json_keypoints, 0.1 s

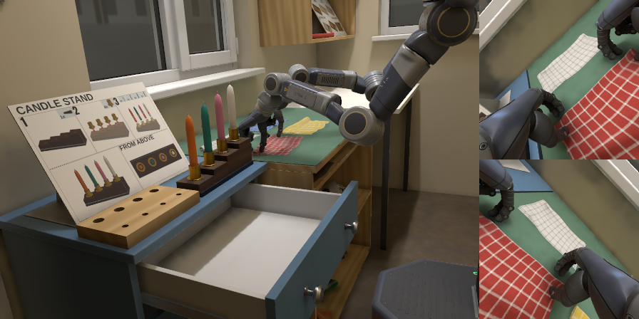R 637 -68 776, -5 -1 -100, 98 19 -5, 28, tips 15 26 124, 24 71 125, 6 67 125, -10 40 66, -21 39 59. L 622 129 776, -5 1 -100, -99 12 5, 27, tips 15 -26 124, 24 -71 126, 6 -66 125, -10 -40 66, -21 -39 59. Base. Camera 101 1282 1121, 43 -85 -29, -90 -43 -8
{"right": {"points": [642.7, -67.8, 895.6, 613.2, -73.0, 776.9, 660.2, -64.0, 774.5], "thumb": [15.2, 26.0, 124.4], "index": [23.7, 71.1, 125.4], "middle": [6.4, 66.8, 125.1], "ring": [-9.6, 40.1, 65.7], "little": [-21.4, 39.3, 59.1]}, "left": {"points": [628.4, 127.4, 895.8, 598.9, 131.4, 777.2, 645.8, 125.6, 774.8], "thumb": [15.3, -26.2, 124.1], "index": [23.8, -70.7, 125.6], "middle": [6.1, -66.5, 125.2], "ring": [-10.0, -40.3, 66.1], "little": [-20.9, -39.5, 59.3]}, "base": [0.0, 0.0, 0.000]}

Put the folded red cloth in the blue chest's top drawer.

{"right": {"points": [638.1, -68.2, 893.8, 613.4, -73.3, 774.9, 652.4, -65.9, 773.1], "thumb": [15.2, 30.0, 124.4], "index": [23.7, 66.8, 125.3], "middle": [6.4, 61.8, 125.1], "ring": [-9.7, 39.9, 65.5], "little": [-21.2, 39.3, 59.2]}, "left": {"points": [624.4, 129.1, 894.1, 599.3, 132.0, 775.1, 638.7, 127.1, 773.4], "thumb": [15.3, -29.2, 124.1], "index": [23.8, -64.7, 125.6], "middle": [6.1, -61.5, 125.2], "ring": [-9.5, -40.0, 65.7], "little": [-20.6, -39.5, 59.3]}}
